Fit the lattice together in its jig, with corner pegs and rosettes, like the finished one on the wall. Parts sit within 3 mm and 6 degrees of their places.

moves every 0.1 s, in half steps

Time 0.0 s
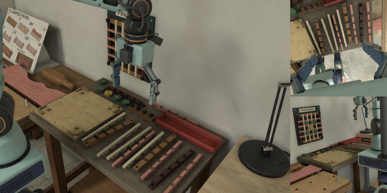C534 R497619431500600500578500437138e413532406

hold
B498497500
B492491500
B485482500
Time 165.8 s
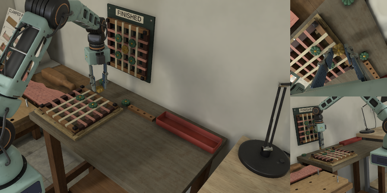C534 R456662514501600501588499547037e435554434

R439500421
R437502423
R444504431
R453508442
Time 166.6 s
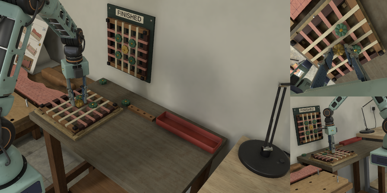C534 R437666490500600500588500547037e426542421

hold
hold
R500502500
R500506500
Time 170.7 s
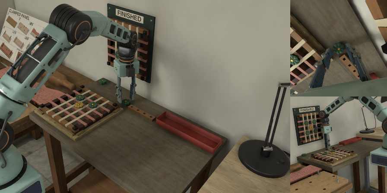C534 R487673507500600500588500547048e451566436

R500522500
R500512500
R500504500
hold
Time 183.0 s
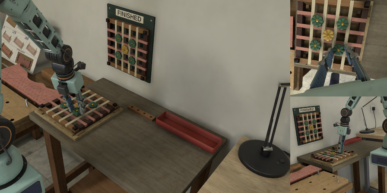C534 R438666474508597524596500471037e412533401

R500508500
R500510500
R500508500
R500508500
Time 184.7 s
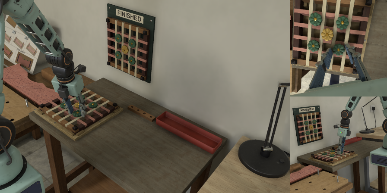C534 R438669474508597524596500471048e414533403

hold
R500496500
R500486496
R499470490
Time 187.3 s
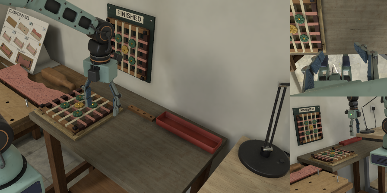C534 R469643445500600500590500457100e412531391

done
